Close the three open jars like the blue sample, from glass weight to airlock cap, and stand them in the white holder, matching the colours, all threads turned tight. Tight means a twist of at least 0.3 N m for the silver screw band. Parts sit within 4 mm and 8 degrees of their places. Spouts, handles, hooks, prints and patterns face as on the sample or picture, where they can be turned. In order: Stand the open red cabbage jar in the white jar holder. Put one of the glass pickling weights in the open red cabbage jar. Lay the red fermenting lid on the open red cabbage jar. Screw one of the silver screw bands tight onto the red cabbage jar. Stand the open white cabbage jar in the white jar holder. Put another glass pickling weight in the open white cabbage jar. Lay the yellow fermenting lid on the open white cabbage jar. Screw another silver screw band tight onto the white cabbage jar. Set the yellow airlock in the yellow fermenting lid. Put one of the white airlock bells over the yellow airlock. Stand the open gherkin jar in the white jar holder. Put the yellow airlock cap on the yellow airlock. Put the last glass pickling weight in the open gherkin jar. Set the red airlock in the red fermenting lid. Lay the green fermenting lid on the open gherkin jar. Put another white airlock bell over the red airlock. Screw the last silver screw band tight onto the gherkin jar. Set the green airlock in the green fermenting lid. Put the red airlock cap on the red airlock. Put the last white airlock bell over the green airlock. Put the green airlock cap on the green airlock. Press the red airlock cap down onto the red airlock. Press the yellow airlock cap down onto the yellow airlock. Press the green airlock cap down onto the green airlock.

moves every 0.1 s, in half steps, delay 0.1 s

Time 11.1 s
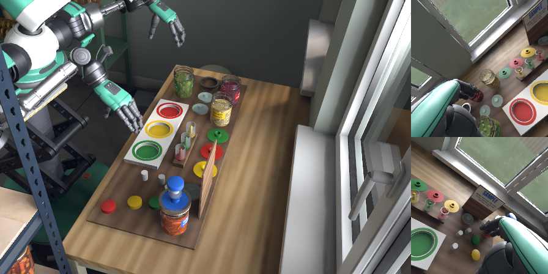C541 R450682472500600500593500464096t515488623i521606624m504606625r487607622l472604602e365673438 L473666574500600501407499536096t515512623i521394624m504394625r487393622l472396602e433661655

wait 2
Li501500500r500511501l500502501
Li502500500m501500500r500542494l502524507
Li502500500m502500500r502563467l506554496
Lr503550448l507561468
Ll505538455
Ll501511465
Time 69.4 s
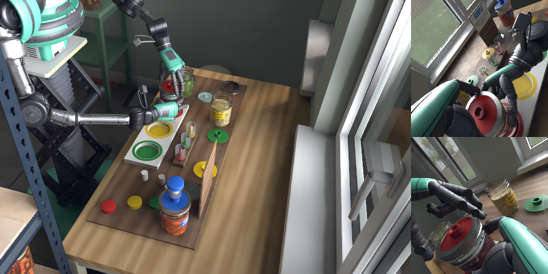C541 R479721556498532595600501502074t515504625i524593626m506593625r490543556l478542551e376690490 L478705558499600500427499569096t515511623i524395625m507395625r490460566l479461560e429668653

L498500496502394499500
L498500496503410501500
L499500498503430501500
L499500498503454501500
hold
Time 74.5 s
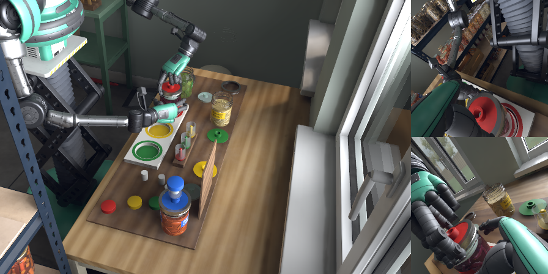C541 R479720551498532595600500502096t515492624i523604625m506602625r490541561l478540555e375689487 L479706559500600501573500568092t521505625i523400626m504397626r490457555l478458551e447659637

R501486456l500500502 L502500499500486500500
R501490471 Li499498499
Rr500500501
R500498496
hold
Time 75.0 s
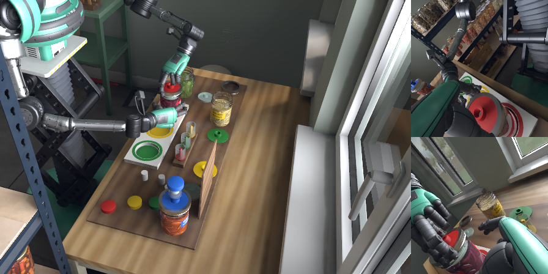C541 R479716540498532595600501502096t515492624i524603625m506602625r490540566l478539560e374688482 L479706558500600501563500578092t522505625i522399626m504397626r490457555l478458551e446660639

hold
Lt493498499i502496499m502504500r500503511l501503509
Lt493493499i502497499m502510499
Lt495496499m502511499
Lt499493502i501505502m501502501r500500501l500500501
Lt500480503i500512503m500508501r500500497l501499498
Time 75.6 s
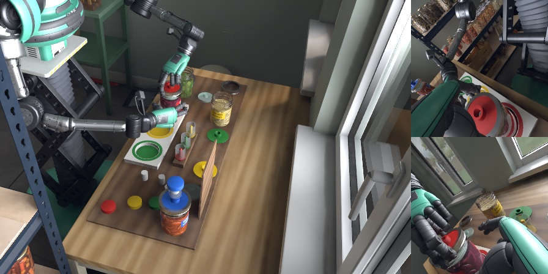C541 R479716540498532595600501502096t515492624i524603625m506602625r490540566l478539560e374688482 L479706558500600501563500578089t516502624i523396625m506401625r490460566l479461559e446660639

Lt501468501i499516503m500513500
L498496501m500515500r500500497l501499497
L498492501t502470499i499514502m500516499r500500497
L498488501500504500500t502470499l500500498
L497488499500512500500r500500497l500500498
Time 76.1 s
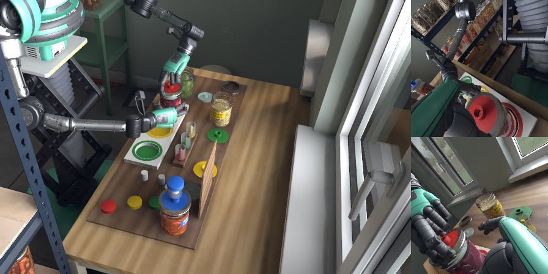C541 R479716540498532595600501502096t515492624i524603625m506602625r490540566l478539560e374688482 L479706559500600501563500578084t516500626i523401626m506401626r490460562l479460556e446660639

L497490499497514499500l500500498
L497494499497510499500
L497498499500504500500r500499497l500499498
L499504498
L500504500
